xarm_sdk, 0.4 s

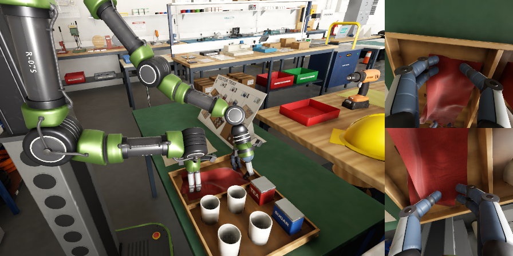R 350 -145 37, 0 -1 -100, -4 -100 1, 27, tips 0 -23 146, 12 21 147, -12 22 147. L 554 -109 27, 5 13 -99, 19 -97 -12, 40, tips 0 30 145, 12 -27 147, -12 -27 147. Base. Camera 254 -704 579, 16 87 -47, 98 -21 -4
right.set_servo_cartesian([349.9, -144.8, 36.6, 179.7, -0.1, -2.3])
right.set_gripper_position(184)
right.move_thumb(0.0, -22.9, 145.7)
right.move_index(11.5, 21.4, 146.7)
right.move_middle(-11.5, 21.6, 146.8)
left.set_servo_cartesian([554.0, -108.7, 27.4, -173.1, -4.0, 10.4])
left.set_gripper_position(268)
left.move_thumb(0.0, 29.6, 145.5)
left.move_index(11.5, -27.0, 146.5)
left.move_middle(-11.5, -27.4, 146.6)
base.move(0.0, 0.0, 0.0)

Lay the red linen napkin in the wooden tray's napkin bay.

right.set_servo_cartesian([345.9, -148.5, 41.3, 179.9, -0.1, 5.1])
right.set_gripper_position(190)
right.move_thumb(0.0, -23.0, 145.6)
right.move_index(11.5, 21.9, 146.7)
right.move_middle(-11.5, 22.1, 146.7)
left.set_servo_cartesian([554.5, -108.1, 26.3, -172.9, -4.1, 10.5])
left.set_gripper_position(270)
left.move_thumb(0.0, 29.9, 145.6)
left.move_index(11.5, -27.6, 147.0)
left.move_middle(-11.5, -28.0, 147.1)
base.move(0.1, -0.1, 0.0)
